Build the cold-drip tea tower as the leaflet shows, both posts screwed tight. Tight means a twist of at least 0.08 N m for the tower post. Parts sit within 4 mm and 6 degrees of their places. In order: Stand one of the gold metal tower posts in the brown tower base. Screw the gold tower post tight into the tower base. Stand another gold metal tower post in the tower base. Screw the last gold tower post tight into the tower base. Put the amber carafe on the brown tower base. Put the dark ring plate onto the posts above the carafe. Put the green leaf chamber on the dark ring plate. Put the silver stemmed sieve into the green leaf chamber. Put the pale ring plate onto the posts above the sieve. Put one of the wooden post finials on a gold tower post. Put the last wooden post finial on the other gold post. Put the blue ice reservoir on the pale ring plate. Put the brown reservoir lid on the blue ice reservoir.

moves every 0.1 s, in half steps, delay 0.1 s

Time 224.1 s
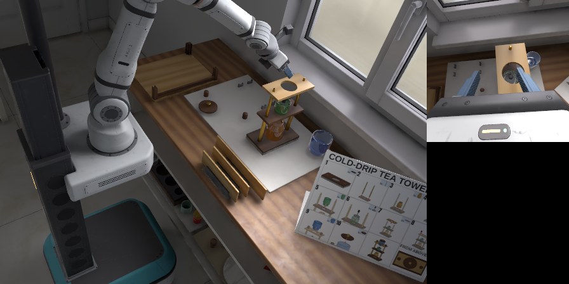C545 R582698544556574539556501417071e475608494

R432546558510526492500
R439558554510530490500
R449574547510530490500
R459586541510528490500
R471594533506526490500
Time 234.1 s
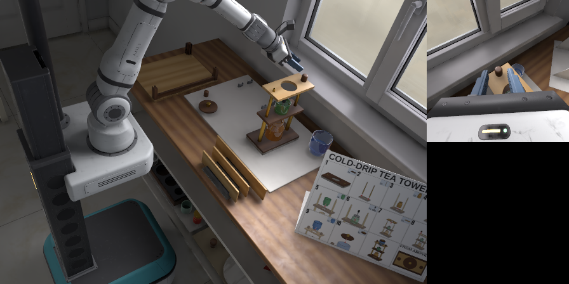C545 R599694546581558506507500400038e482612504

hold
hold
hold
R496502504498496500510
R490504510496490502500
R479510521494480504500
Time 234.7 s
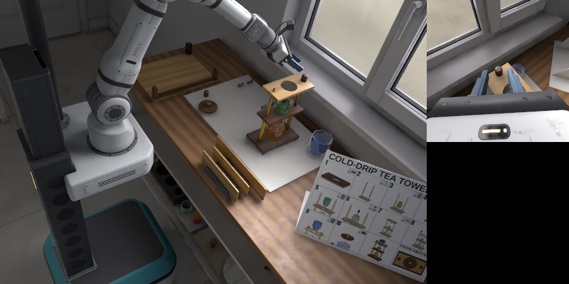C545 R599694546581558506508500400039e482612504

R471518529492472506500
R461526535490466508500
R455530537490464508500
R449536537490464510500
R447540537490464508500
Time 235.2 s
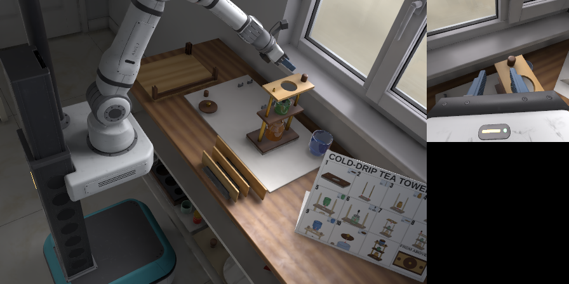C545 R591699553575563521531494405048e480611503

R445546540490462508500
R441552540492462508500
R437556540492462510500
R435560540494464510500
R431564540494462508500
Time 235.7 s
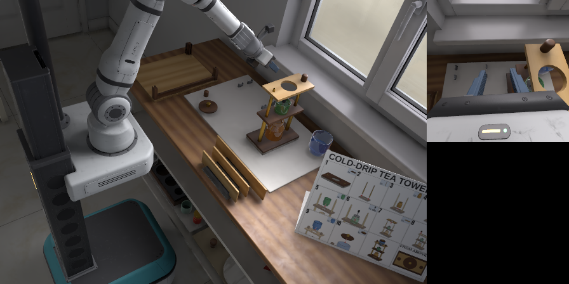C545 R577711563561570537560490421048e479611504

R429568540494462508500
R427568540496462508500
R425572542496462508500
R425574542498462508500
R423574540498462508500
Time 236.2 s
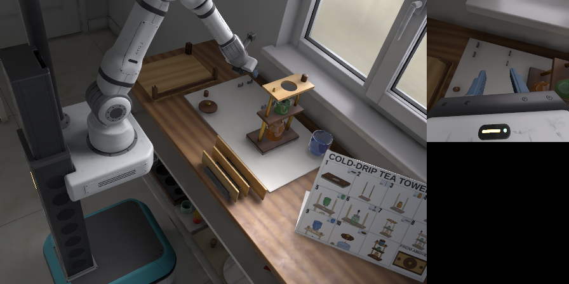C545 R559727573541576550583492445048e483614509

R421574538500462508500
R417576538502460506500
R417576538504460506500
R419574536504462506500
R421568532506464504500
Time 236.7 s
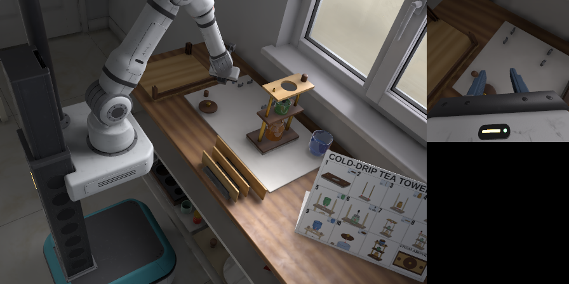C545 R540746583518578560597497475048e491621518

R429560528508468502500
R445546520508476502500
R462530511506484502500
hold
R494502500500496500500
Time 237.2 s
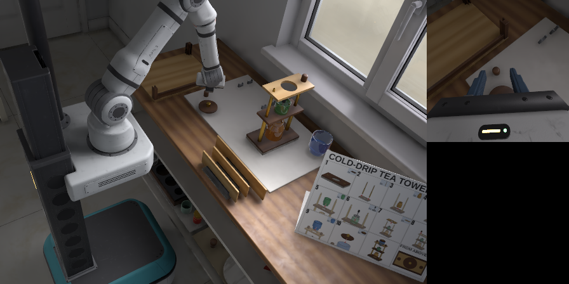C545 R524760589501574567600500499048e497629528

R500500500
hold
hold
R500506502
R500516506
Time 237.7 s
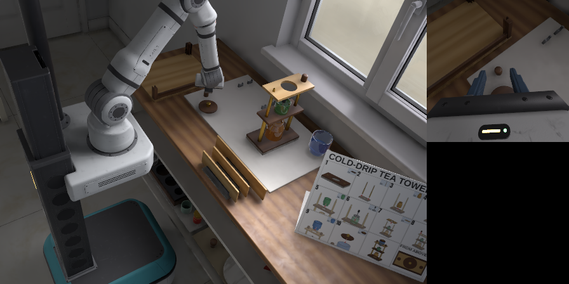C545 R523760589500574567600500501048e498630528

R498532514
R499542520
R501546520
R500544518
R500538516
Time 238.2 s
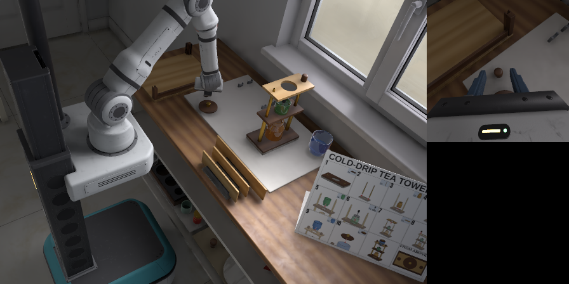C545 R523768592500575567600500501048e501636533

R498530514
R500520510
R500512506
hold
hold
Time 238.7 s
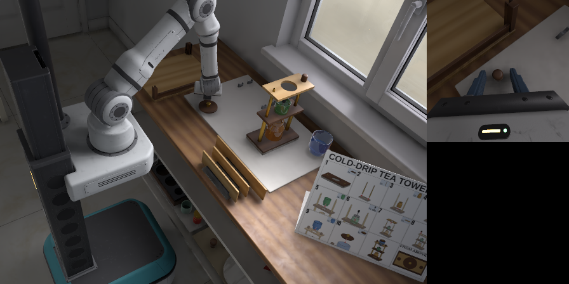C545 R523775595500575567600500501048e504642538

hold
R500500500500500500460
R500500500500500500460
R500500500500500500460
R500498498500500500461
hold
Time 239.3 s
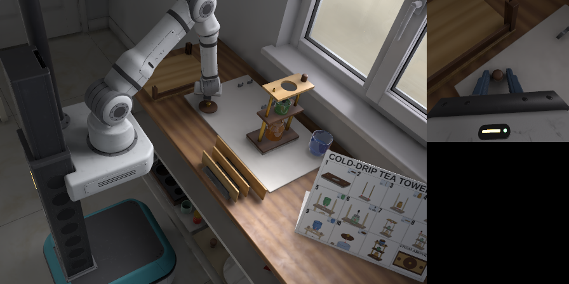C545 R523775596500575567600500501030e504643538

hold
hold
hold
R500494500
R500484498
R504462490
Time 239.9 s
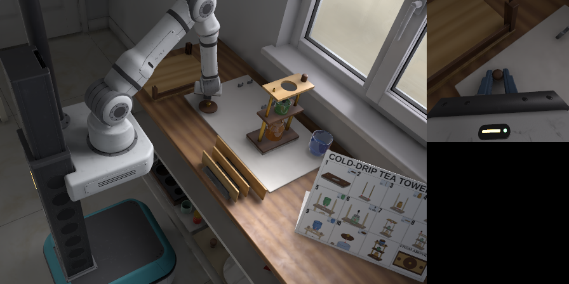C545 R523775595500575567600500501021e504642538

R511440478
R521422461500506502500
R529412449500512502500
R536408441500520500500
R542408437500526500500
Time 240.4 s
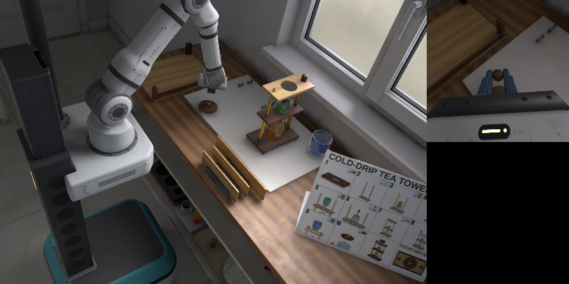C545 R528758587503574567600500495021e499630527

R548412435500530500500
R554414434500530500500
R558416434498530500500
R558416436498532500500
R562416438500534500500
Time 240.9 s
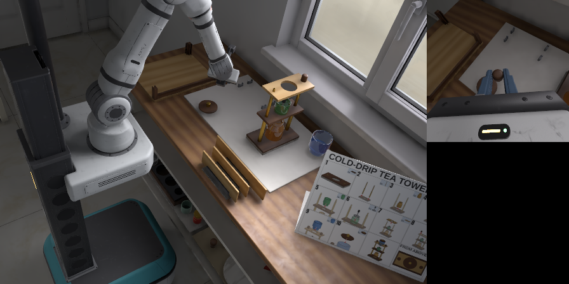C545 R541736571520575564595500470021e487615509

R564416440500534500500
R568418438500534500500
R568418438498534500500
R570424434498536500500
R572426432500538500500
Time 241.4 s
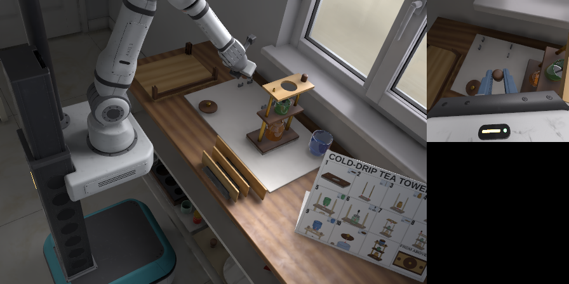C545 R557715555537575555583500444021e474608497

R572438424500536500500
R570448416500532500500
R562462412500522498500
R554476412500514498500
R536490429
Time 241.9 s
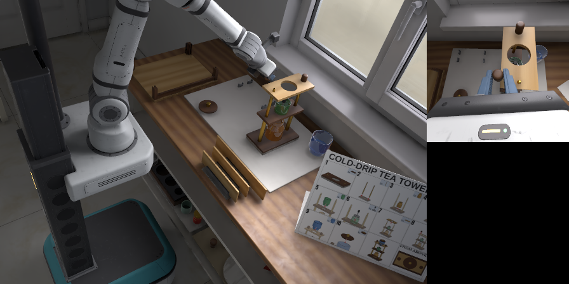C545 R574702535550574544566500425021e470606491

R523498449
R509502476
R504500492
hold
hold
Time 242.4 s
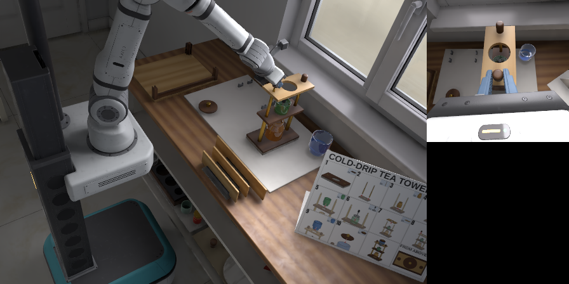C545 R578701526551574543565500424021e472606488

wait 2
R500500500
hold
R500504500
R500508500
R500512500
R500514500
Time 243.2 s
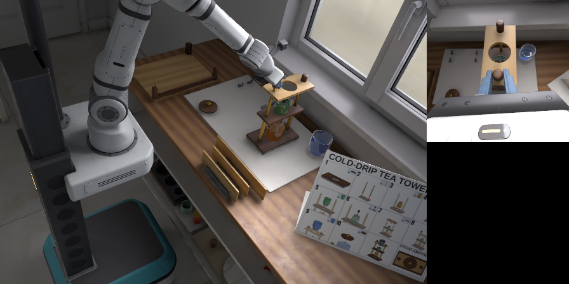C545 R578702527551574543565500424021e472606489

R498516500
R498518500
R498516500
R500514500
R500510500
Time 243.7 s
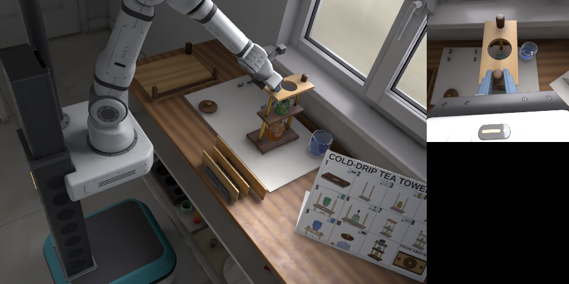C545 R578706527551574543565500424021e475607489

R500506500
hold
hold
R500500498500500502517
hold
hold
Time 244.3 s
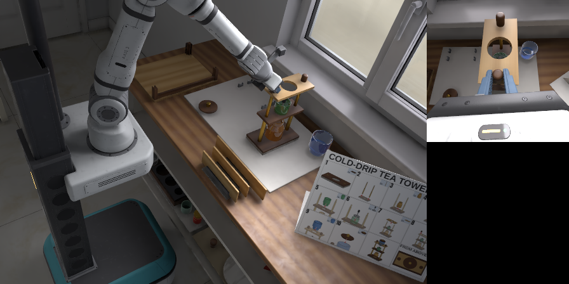C545 R578707527551574543565500424021e475607489

R500500500
hold
R498494500
R496486496
R490472492
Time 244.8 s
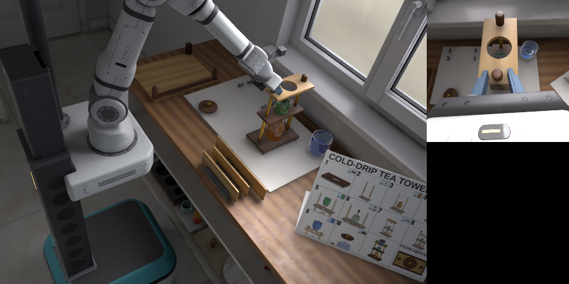C545 R578707526550575543565501424038e475607489

R486460486
R480448483
R477444481
R482452485
R488466488
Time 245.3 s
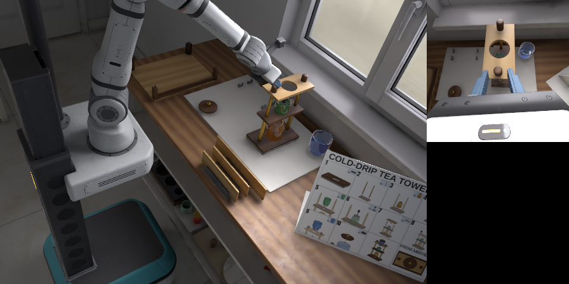C545 R574697523551575543565500424038e466605487

R494484494
hold
hold
hold
hold
R512504494500500498540
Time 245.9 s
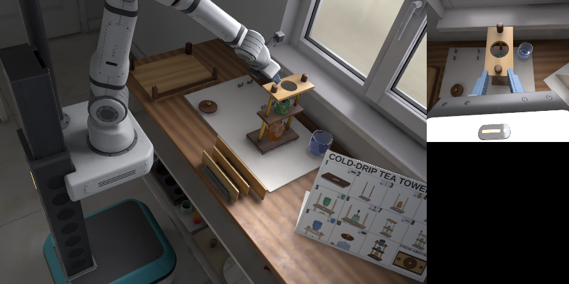C545 R573693522550575543565501424038e462604486

R530508487500500498540
R555514478500500500540
R577520472502500500540
R595522471502500498540
R603524473504498496540
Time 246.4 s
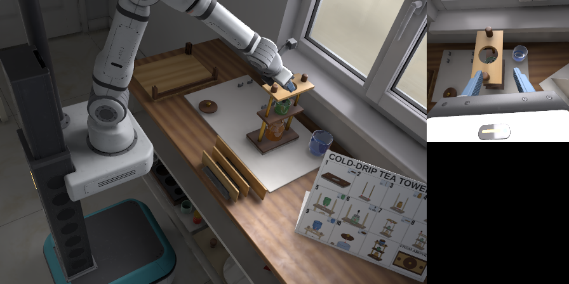C545 R585696517551574544565501424067e472606486

R605526479504498494534
R604534481504500494500
R598546485504500494500
R592560489504500494500
R580574494504498494500
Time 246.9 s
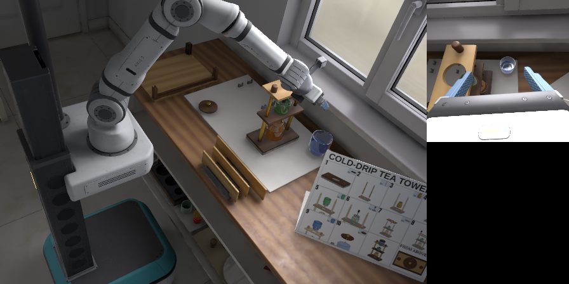C545 R610705513553571547566500425106e496616484

R566586498504498494500
R552594505504500494500
R544600509504500496500
R538602517504500496500
R537602523502500496500
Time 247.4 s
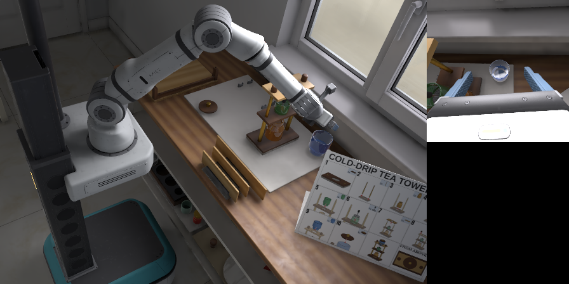C545 R625727513555567550567500426106e515632484

R533596529502500496500
R529584531502500496500
R523562523
R516540518502500498500
R508518510
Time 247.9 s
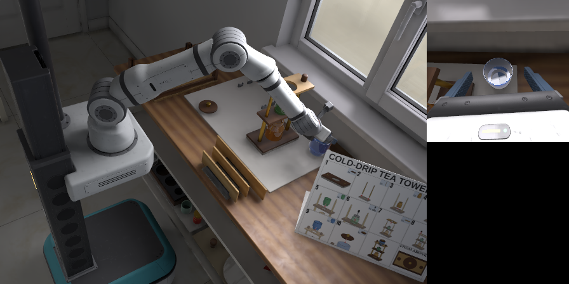C545 R632748520557565551567500426106e528648486

R502506504
hold
hold
hold
R504506502
R506516506
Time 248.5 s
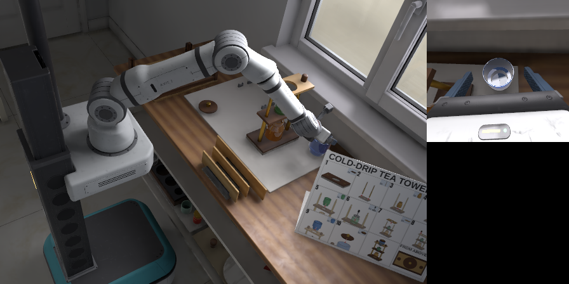C545 R633750521557564551567500426106e530650487

R512530512
R516538516
R518542517
R516542516
R514536514
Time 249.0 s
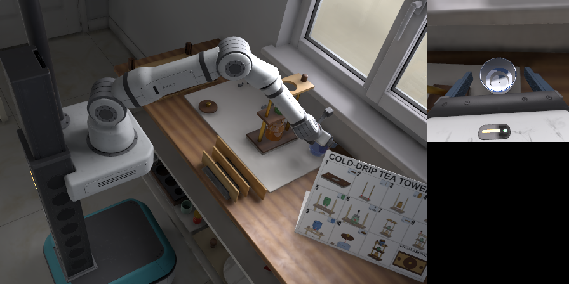C545 R636757524557565551567500426106e534657489

R510530510
R508518508
R504510504
R502504502
hold
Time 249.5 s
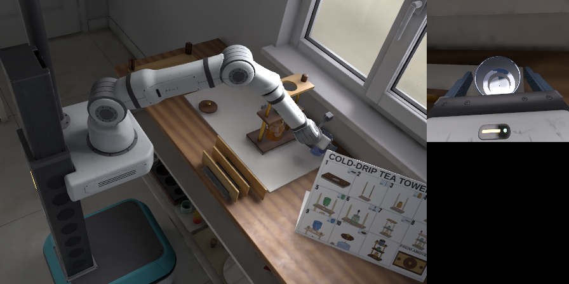C545 R639764526557564551567500426106e536664490

R500500500
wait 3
R498498500
R498496500
hold
hold
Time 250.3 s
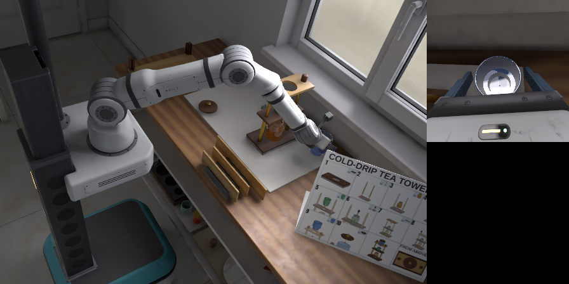C545 R639763526557564551567500426106e536664490

hold
R500498498500498500460
R500498498500498500460
R500500498500500500460
R500500500500500500460
R498500502500500500460
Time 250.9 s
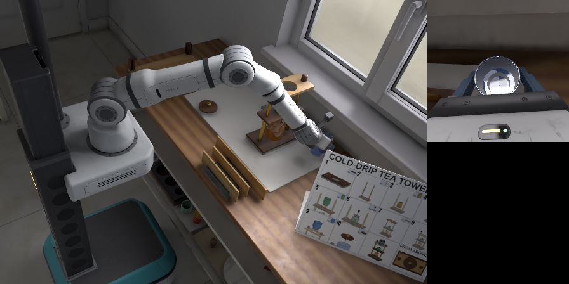C545 R639763526556564552567500426081e536664490

R500500500500500500490
R500500500500500500490
R500500500500500500490
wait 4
R500492500
R500482500
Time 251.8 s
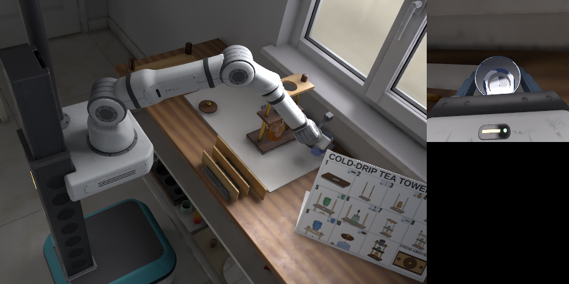C545 R639763526556564552568500426079e536664490

R502456500500504498500
R504434500498508496500
R508406500498514494500
R508392496498518494500
R504382490500524494500
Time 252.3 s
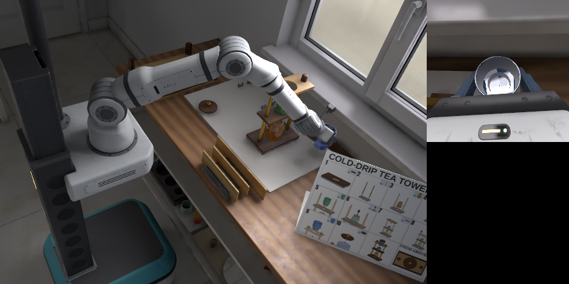C545 R639752526560564548564498423079e532655491

R496380486500528494500
R488382484500532494500
R479384481500534496500
R467390481500536498500
R458392483502538498500
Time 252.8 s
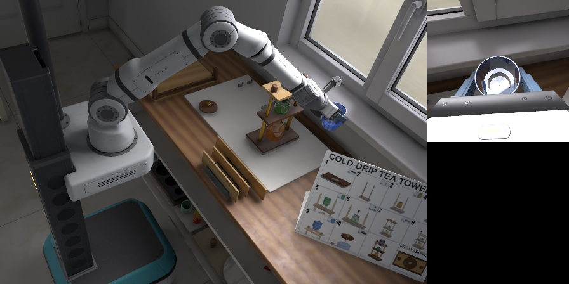C545 R638723522573561531543495410079e518636493

R446398493504538496500
R436404504504536498500
R427416520504534500500
R419428532504532502500
R413446544506528504500
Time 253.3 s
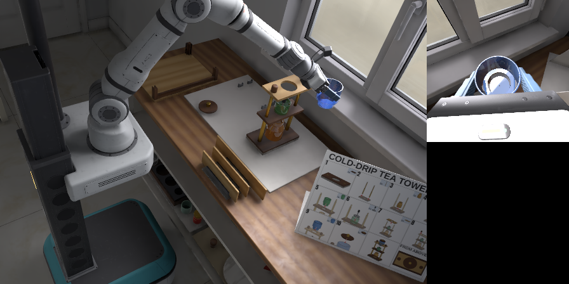C545 R624697522581558509513498401079e498619497

R409464551504526504500
R409488551502522508500
R413506546500520510500
R431516534500514510500
R453518521498508508500
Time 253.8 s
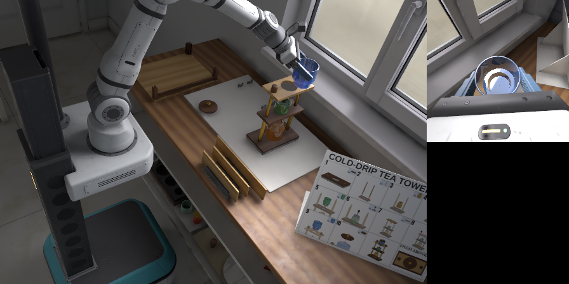C545 R602690533578562493491500400079e481611501

R476514509
hold
hold
hold
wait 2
R498502500
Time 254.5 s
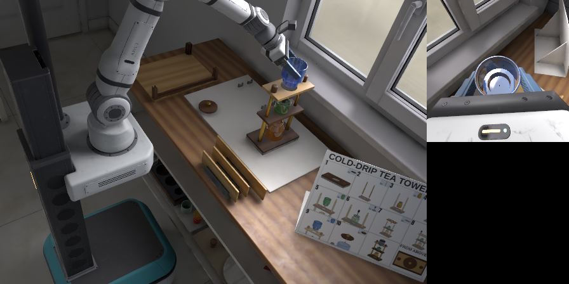C545 R596692535576565490487499401079e479610503

R498506500502500498500
R500510500
R500514500
R500518500
R498522500
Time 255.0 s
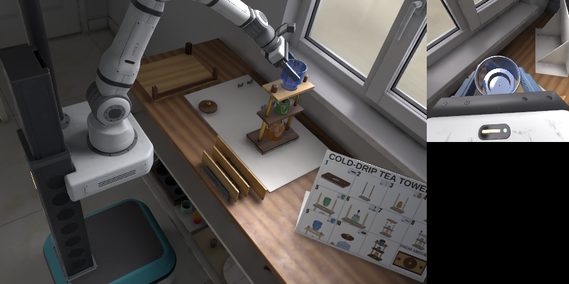C545 R595695536576564490487500401079e480611503

R500524500
R500526500
R500526500
R498522500
R500514500
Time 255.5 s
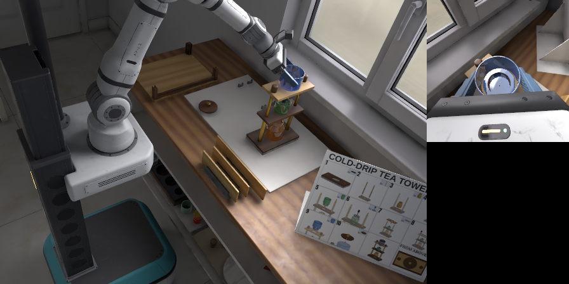C545 R595701536576564490487500401079e482612504

R500508500
hold
hold
hold
R500500500500502500518
hold
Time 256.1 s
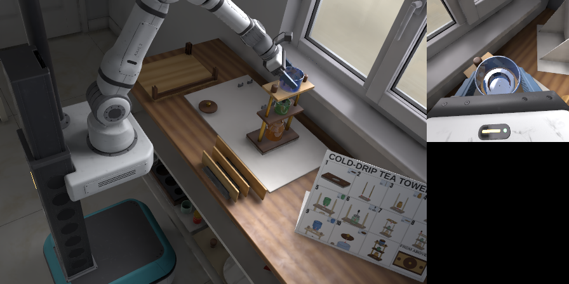C545 R595702536576564490487500401079e483612505

R500500500500500500500
hold
hold
hold
R498498500
R496492500
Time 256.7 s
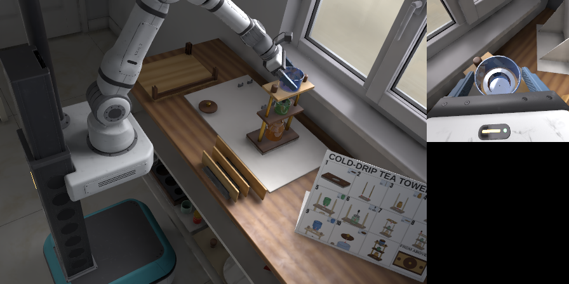C545 R595703536576564490487500401097e483612505

R490482500
R482468502
R472456505
R466446505
R468450503
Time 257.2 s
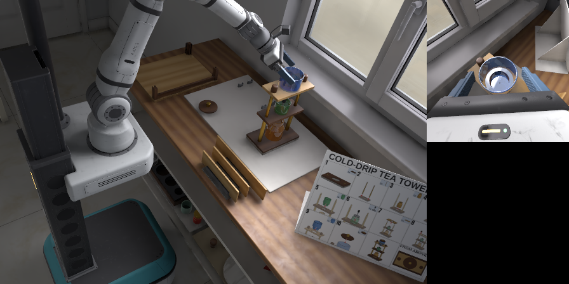C545 R591696536576564490487500401097e479610503

R476462503
R486480502
R494490502
R498498500
hold
